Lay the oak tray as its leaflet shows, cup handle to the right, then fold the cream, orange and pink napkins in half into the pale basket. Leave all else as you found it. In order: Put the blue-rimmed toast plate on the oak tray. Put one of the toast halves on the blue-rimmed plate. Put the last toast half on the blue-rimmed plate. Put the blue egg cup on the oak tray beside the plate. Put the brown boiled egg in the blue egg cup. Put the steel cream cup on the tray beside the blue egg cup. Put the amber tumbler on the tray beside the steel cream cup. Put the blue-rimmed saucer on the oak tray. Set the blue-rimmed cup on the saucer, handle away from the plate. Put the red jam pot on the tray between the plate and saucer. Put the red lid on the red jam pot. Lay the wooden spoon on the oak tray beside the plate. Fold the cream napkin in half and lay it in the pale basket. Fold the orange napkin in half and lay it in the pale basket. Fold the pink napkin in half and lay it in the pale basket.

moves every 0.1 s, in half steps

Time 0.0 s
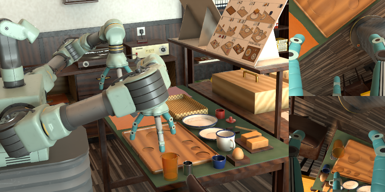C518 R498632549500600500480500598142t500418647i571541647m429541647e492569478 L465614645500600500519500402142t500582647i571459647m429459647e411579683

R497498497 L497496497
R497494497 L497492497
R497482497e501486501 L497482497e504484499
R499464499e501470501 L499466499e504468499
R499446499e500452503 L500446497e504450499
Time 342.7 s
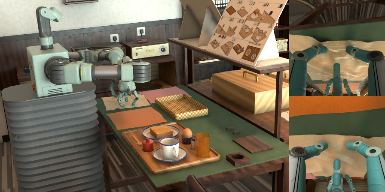C518 R467672767496597526406487532047t500469647i527516646m473516647e487608684 L456672807506597475574512566046t500531646i527484646m473484647e401623868

hold
L499506499
Li500501501
Ri500500501 Lt500501501
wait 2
Rt500508500i494496500m507496500 Lt500493501i494504501m508504500
Rt500511500i490494500m510494500 L499508499499500501500t500488500i490506500m511506500
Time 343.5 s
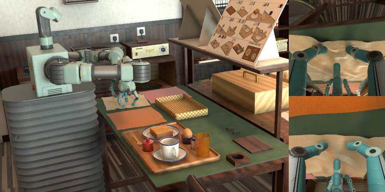C518 R467672767496597526406488532046t500469647i527516646m474515647e487608685 L456671807506597475574512566045t500530647i527484647m474485647e401623868

Rt500512500m510494500 Lt500488500i490507500
Rt500505500i490494500m505497500 Lt500492499i495504499m505503499
Rt500504500i496497500m504498500 Lt500495500i495503500m503502500
Rt500501500i500499500m501499500 Lt500492497i492505496m509505496
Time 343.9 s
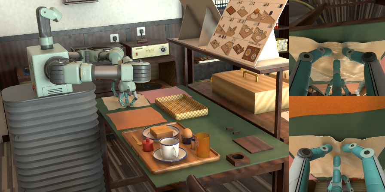C518 R467672767496597525406487532025t500480646i517511647m483510647e487608684 L457672807507597475574511566025t500522647i518489647m483490647e401623868

Rt500508497i492494496m510494495 Lt500485493i483510491m517510490
Rt500515493i483489490m518489489 Lt500480490i479513487m522513486
Rt500517492i480488488m521488487 Lt500488495i487508493m514508492
Rt500510495i487492492m513493492 Lt500498500i497501499m504502499
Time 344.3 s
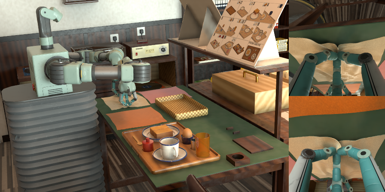C518 R467673767496597526406487532000t500491642i508505641m494502641e487609684 L456673806506597475574513566000t500509642i506497641m495498640e401624868

R499498499t500501501i497498500m503500500 Lt500500501i499500500m502501500
Rt500495503i504502503m496503504 Lt500501501i501499501m500500501
R499500499t500495503i505503503m495504504 Lt500503502i502498502m499499502
Rt500497502i503502502m497503503 Lt500503502i503498502m498498502
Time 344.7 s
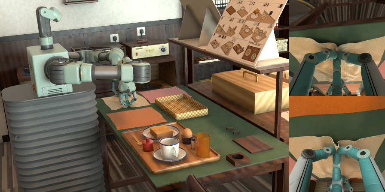C518 R467673767496597526406487532006t500488644i510506644m492504643e487609684 L456673806506597474574513566001t500510643i508496642m494497642e401624868

Rt500494502i505503503m491506503 Lt500503502i503498502m497498502
R499500499t500494502m493504502 L499500499i503498502m497498502
Rt500492503m495503502 Lt500503502i503498502
Rt500493503i504502502 Lm498499502
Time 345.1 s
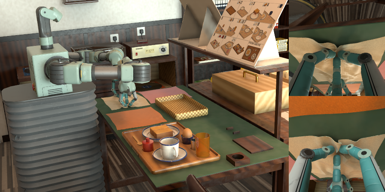C518 R466672767496597526406487532015t500486645i513507645m485509646e487609684 L456673807506597474574513566006t500511644i511494644m491495645e401624868

Rt500493503i504503502
Rt500492503i505503502
Rt500492503i505503502
Rt500491504
Ri505503503
Rt500491504i505503503
Rt500499503i500500502m504498500 Li501499501m501501499
R500504497t500503501i497498501m505497500 Lt500498500i496502499m506504497
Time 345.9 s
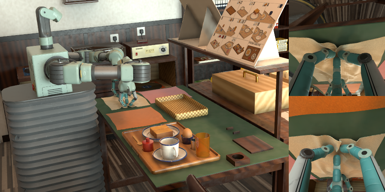C518 R466672767496597526406487532018t500484647i515508647m485509647e487609684 L456673807506597475574513566007t500511644i511494645m490494646e401624868

R500504497t500505500i496498500 Lt500494497i490505495m511507493
R499504499t500507499i495496499m505497499 Lt500491496i487507493m514508492
Ri494496499m505497499
Rt500506500i495497500m505497500
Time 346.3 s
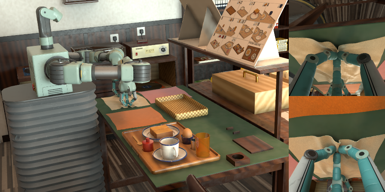C518 R467672767496597526406488532006t500490646i510506647m491505646e487608684 L456673807506597475574513566000t500509644i506496643m495497643e401624868

Rt500505500i496497500 Lt500493497
Rt500505500i495497500m505497500 Li491505495
Rt500506499i494497499m506496499 Lt500493497
Rt500502499i496497499m507496499 Lm511505494
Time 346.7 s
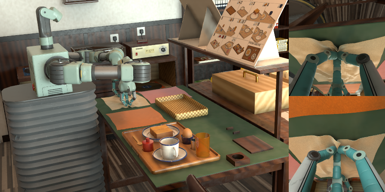C518 R467672767496597526406488532002t500492648i508505648m493505648e487608684 L456673806506597475574513566000t500508644i506497643m495498643e401624868

Rt500504498m505497498 Lt500493496
Rt500510495i489494494m510493493 Li490505494m511506493
Rt500515493i483491490m516490489 Lt500492496
Rt500518490i480488486m519488485
Rm519488486
Rt500516491 Lm512506492
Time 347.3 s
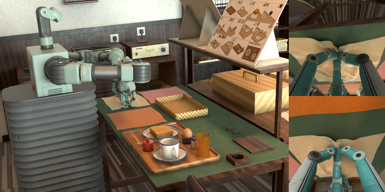C518 R466672767496596526406487532000t500493648i507506648m496503647e487609684 L456673807506597475574513566000t500507644i506497643m495497644e401624868

Rm518489487
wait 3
R500500497 L496496499
R500494497 L497490500
R499488496 L497484500
R499482496 L499478501t500494497i492504496m510505494
R499476496 L499474501t500498499i497501499m505503498
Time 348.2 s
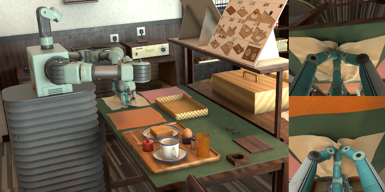C518 R467671767496597526406487532000t500493648i507506648m497503647e487608684 L456671807505597474574513566000t500507644i506497643m495497644e401623868

R499470496t500512494i486490491m512492492 L497470500m505502498
R499466496t500509496i490492494m508494495 L497468500t500496498i495502497m507504496
R500466494 L499464501t500499502i500500503m502500502
R500464494 L499464501
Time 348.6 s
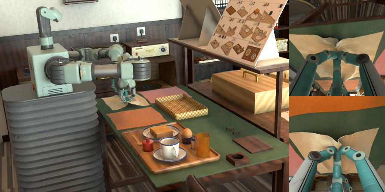C518 R467666766496597526406487532000t500493648i507506648m496503647e487605684 L456667807506597475574513566000t500508645i507496645m494497645e401620869

R500466494 L499464501t500498501i499500502m502501501
R497468494 L499468501t500495500i496502500
R499472496 L497470503t500495498i494503497m506504496
R499480496 Lm507504497
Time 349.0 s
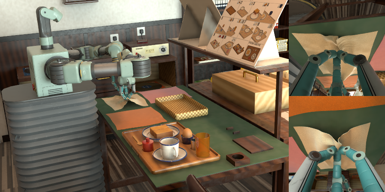C518 R467661766496597526406487532000t500493648i507506648m496503647e487602683 L456662808506597475574513566000t500508648i507496648m494496648e401617869

Lt500495497i494503496m507504496
L499494499i494503497
hold
L497498497t500496498i495502498m506503497
L491500494501500501500t500505499i503498499m497498499
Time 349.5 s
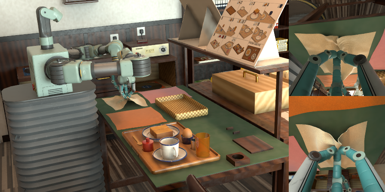C518 R467660766496597526406487532000t500493648i507506648m496503647e487601683 L456660808506597474574513566000t500508647i507496647m494496647e401617869

R496500499 L484502493501500504500t500519500i516491500m484491500
L476502490503502506500t500520499i522487499m477487499
R496502499 L472502489503502506500t500521500i520488500
R496502499 L466502486503502508500
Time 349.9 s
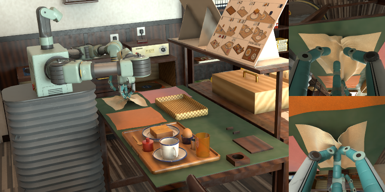C518 R467661766496597526406487532000t500493648i507506648m496503647e487601683 L453661807503597476574514565039t500527646i524486646m476486647e401617869

R496502499 L463504483503502508500
R496502499 L459506482504502510500
R494502497 L459506482504502510500
R494502497 L456506482506502511500
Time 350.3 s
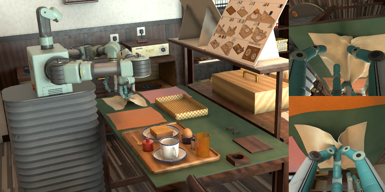C518 R466661766496597526406487532000t500493648i507506648m496503647e487602683 L447662804498597477574517565051t500534647i530483646m471483646e401617869

R493504499 L456506482504502510500
R493504499 L456506482503502511500
R493504499 L459504482503502511500
R493504499 L460504483503502511500
